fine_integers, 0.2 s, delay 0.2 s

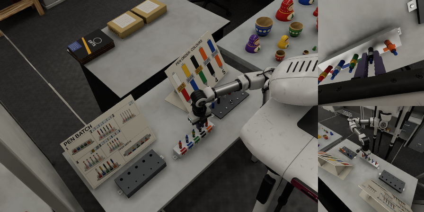R 592 6 94, 0 -1 -100, -23 -97 1, 14. Base. Camera -41 640 1362, 54 -35 -77, -66 -74 -13
59153,643,9357,31139,-3591,24,1427,0,0,0

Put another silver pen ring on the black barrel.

59117,704,9148,31139,-3592,28,0,1,-1,0
